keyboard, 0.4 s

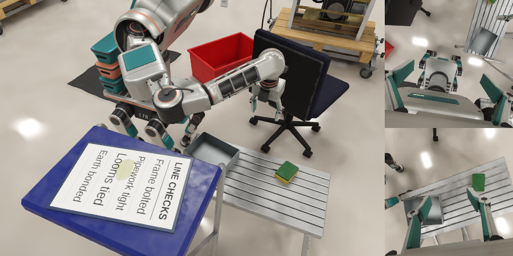R 280 753 872, 14 96 23, 85 1 -53, 84. L 148 443 1180, 0 100 0, -40 0 -92, 144. Camera 1556, 0 69 72, 100 0 0

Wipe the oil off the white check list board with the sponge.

R> d58 f86 s29 e4 j1
